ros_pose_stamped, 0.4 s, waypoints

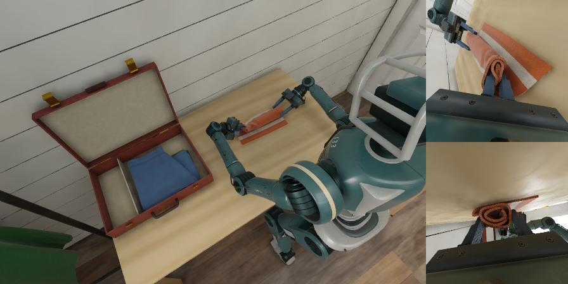R 539 -129 31, 1 86 -51, -100 1 0, 58. L 540 101 37, -1 -83 -55, -27 54 -80, 10. Base. Camera -37 514 1006, 51 -20 -84, -49 -87 -9
right_pose: {position: {x: 0.5386, y: -0.1289, z: 0.0312}, orientation: {x: -0.612, y: 0.616, z: 0.348, w: 0.354}}
right_gripper: {position: 0.0582}
left_pose: {position: {x: 0.5400, y: 0.1013, z: 0.0369}, orientation: {x: 0.117, y: -0.874, z: 0.467, w: 0.067}}
left_gripper: {position: 0.0104}
base: {forward: 0.0000, left: 0.0000, turn_left: 0.000}

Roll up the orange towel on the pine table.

right_pose: {position: {x: 0.5458, y: -0.1288, z: 0.0317}, orientation: {x: -0.612, y: 0.617, z: 0.348, w: 0.353}}
right_gripper: {position: 0.0492}
left_pose: {position: {x: 0.5400, y: 0.1014, z: 0.0368}, orientation: {x: 0.116, y: -0.875, z: 0.465, w: 0.067}}
left_gripper: {position: 0.0078}
base: {forward: -0.0001, left: 0.0002, turn_left: 0.000}
